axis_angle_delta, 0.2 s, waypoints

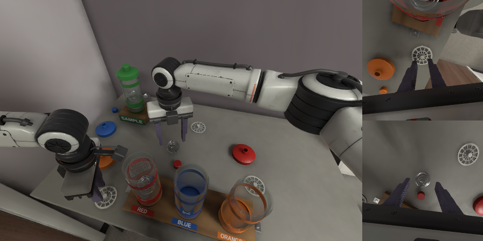R 490 54 73, 0 0 -100, 26 -97 0, 70. L 304 252 55, -4 14 -99, -97 -26 1, 29. Base. Head 3 45. Camera 151 4 514, 70 4 -71, 5 -100 0

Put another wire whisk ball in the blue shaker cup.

right position: 0.0 0.0 0.0
left position: 0.0 -0.1 -1.2; rotation: -0.55 -0.80 -0.24 0.4
base: 0.0 0.0 0.0
